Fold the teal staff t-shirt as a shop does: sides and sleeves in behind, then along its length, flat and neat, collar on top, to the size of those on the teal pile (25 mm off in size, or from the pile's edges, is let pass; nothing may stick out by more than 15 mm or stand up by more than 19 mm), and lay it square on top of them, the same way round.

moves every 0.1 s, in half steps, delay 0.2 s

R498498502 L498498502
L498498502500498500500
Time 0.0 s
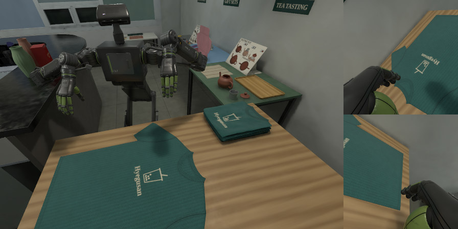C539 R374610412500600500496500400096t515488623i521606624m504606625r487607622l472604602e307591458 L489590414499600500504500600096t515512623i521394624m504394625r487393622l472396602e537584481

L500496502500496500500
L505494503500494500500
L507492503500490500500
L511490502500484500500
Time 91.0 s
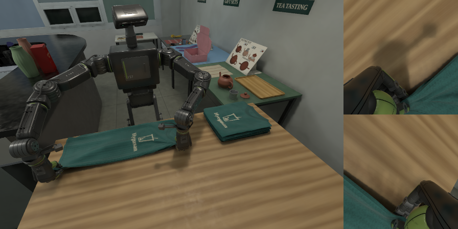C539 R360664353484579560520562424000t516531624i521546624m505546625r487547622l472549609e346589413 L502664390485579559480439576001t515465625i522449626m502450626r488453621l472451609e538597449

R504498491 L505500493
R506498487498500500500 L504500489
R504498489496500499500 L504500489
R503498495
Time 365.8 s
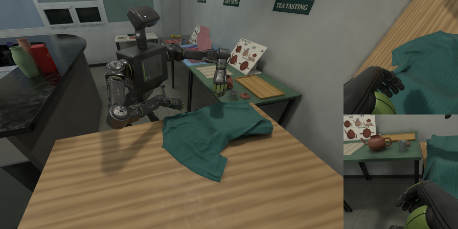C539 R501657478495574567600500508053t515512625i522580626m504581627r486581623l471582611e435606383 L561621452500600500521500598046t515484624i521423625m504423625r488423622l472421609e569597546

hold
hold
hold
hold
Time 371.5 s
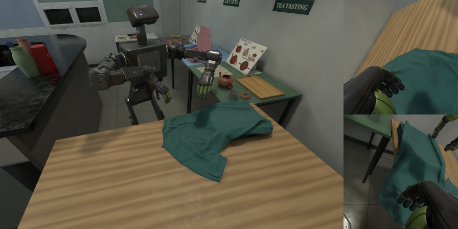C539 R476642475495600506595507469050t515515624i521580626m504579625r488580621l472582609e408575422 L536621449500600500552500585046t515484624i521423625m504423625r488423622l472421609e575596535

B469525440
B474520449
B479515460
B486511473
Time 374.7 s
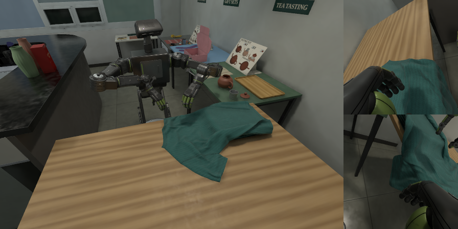C539 R470669488498600501587502452080t515499625i521594626m504594625r487594622l472594607e388601456 L522639453500600500571500570046t515484624i521423625m504423625r488423622l472421609e578616528

R508520488493494495500 L516480507
R508520488491494496500 L518480509500502498500
R508518488489492496500 L518480509
R508518490489490496500 L520480509
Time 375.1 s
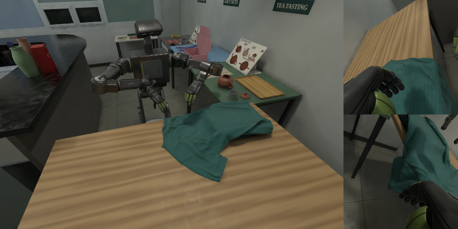C539 R472673485501600495590496457080t515499625i521595626m504594625r487595621l472594607e388606455 L526635454500600500572500570046t515484624i521423625m504423625r488423622l472421609e579615530

R507518493487488494500 L522480508
R505518493480484491500e494522501 L522482510500502500500
R505518495476480488500e492522501 L520482511
R505516495476478488500e487528504 L522482510
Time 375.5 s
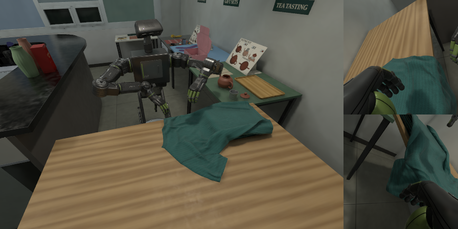C539 R475678482507598484593488467080t515499625i521595626m504594625r487595621l472594607e388610455 L531631456500600500572500569046t515484624i521423625m504423625r488423622l472421609e580613532

R503518495476478488500e483528505 L524484510500502500500
R501518496474478488500e483530507 L524486510
R502516498474476488500 L524488512
R503516495474476488500 L524490512500502500500
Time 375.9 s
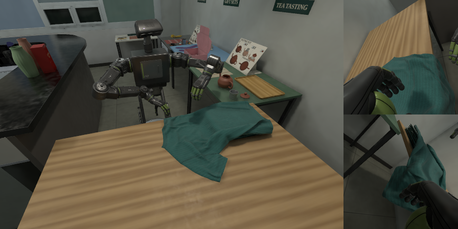C539 R476681481520593468596475486080t515499625i521595626m504594625r487595621l472594607e385616456 L537628458500600500573500568046t515484624i521423625m504423625r488423622l472421609e581612535

R503516495473476487500 L524490512
R503518495473478487500 L525490514
R503518495474478488500 L527490513500502498500
R503516495474476488500e480522512 L527490513
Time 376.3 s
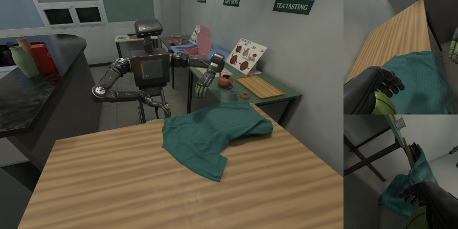C539 R478685479535582455593465510080t515499625i521595626m504594625r487595621l472594607e379623459 L543626461500600500574500567046t515484624i521423625m504423625r488423622l472421609e582612538

R503516493473476487500e480522512 L525490516502502500500
R503518493473476487500 L525492516
R503518495474476488500 L525492514500502500500
R501516496474476488500 L525492516
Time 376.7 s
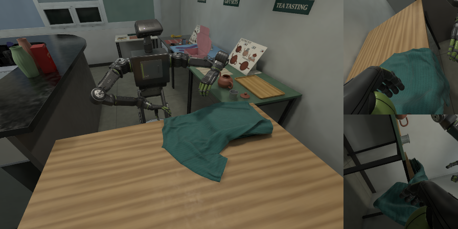C539 R480689477551568448586461534080t515499625i521595626m504594625r487595621l472594607e375629462 L549625464500600500575500566046t515484624i521423625m504423625r488423622l472421609e583611541

R501516496473476487500 L525492516500502500500
R503516493474478488500e490522514 L523492516500502500500
R505516493474478488500e503514506 L523494516
R507516495476478488500 L523494516500502500500
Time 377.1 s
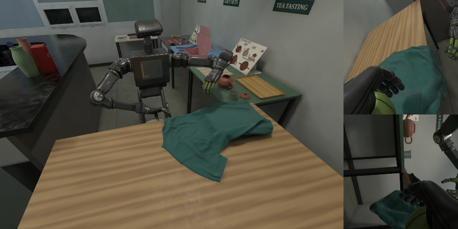C539 R481692476566552446575463556080t515499625i521595626m504594625r487595621l472594607e371635466 L555624467500600500576500565046t515484624i521423625m504423625r488423622l472421609e584610545

R505516495476478490500 L521496515
R505514493478480490500 L521494515500502498500
R509512492482482491500 L521496515
R509512494484486493500e523506494 L519496515500502500500
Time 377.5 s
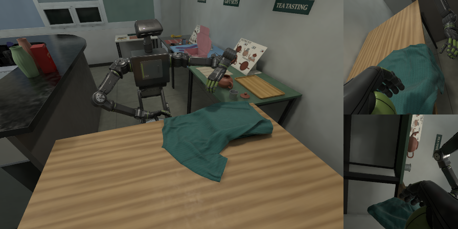C539 R483696474578537449561469573080t515499625i521595626m504594625r487595621l472594607e375635464 L561623470500600500577500564046t515484624i521423625m504423625r488423622l472421609e585610548

R511512494484488493500e516514501 L517496513
R511512494487488494500e520512498 L517496513
R511512494487490494500 L514496512500502500500
R511512492487490494500 L512496510
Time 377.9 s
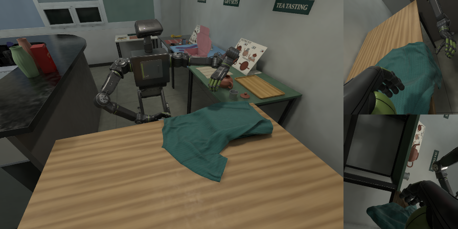C539 R486698473585527455552475582080t515499625i521595626m504594625r487595621l472594607e380637464 L565623473500600500577500563046t515484624i521423625m504423625r488423622l472421609e585610551

R511510494489490496500 L512496510
hold
R500500500
hold
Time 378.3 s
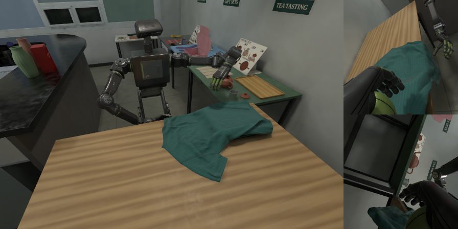C539 R489701472588521458546480587080t515499625i521595626m504594625r487595621l472594607e385638462 L568623474500600500578500563046t515484624i521423625m504423625r488423622l472421609e585610552

hold
R507506495e503512506
R514514489e512520508
R520516484e521520504
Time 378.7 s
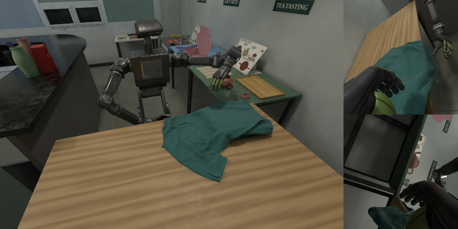C539 R490701471588521458546480586080t515499625i521595626m504594625r487595621l472594607e385639463 L568623474500600500578500563046t515484624i521423625m504423625r488423622l472421609e585610552

R523516484
R527516483
R529514483
R532510484
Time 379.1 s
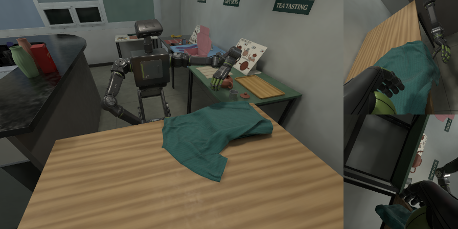C539 R495705467588521458546479586080t515499625i521595626m504594625r487595621l472594607e391643464 L568623474500600500578500563046t515484624i521423625m504423625r488423622l472421609e585610552

R532506486
R532504488
R532502488
R531500490
